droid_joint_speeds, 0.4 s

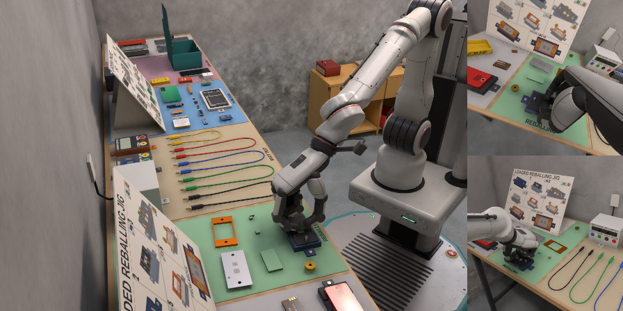R joints 1 -5 122 -21 30 41, 609 7 26, 13 27 -96, 84 -54 -4, 0, tips 24 50 154, 26 81 157, 9 63 93, -15 60 82, -31 58 75. Torso joints 278. Base. Camera 1254 452 721, -59 -61 -53, -70 71 -4

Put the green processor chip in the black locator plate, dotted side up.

[0.00, 0.01, 0.00, -0.04, 0.00, 0.06, 1.00, 0.002, 0.005, -0.001, 0.000, 0.000, 0.000, 0.000, 0.003, -0.003, 0.000, 0.003, -0.005, -0.002, 0.002, -0.003, 0.000, 0.000, 0.000, 0.000]
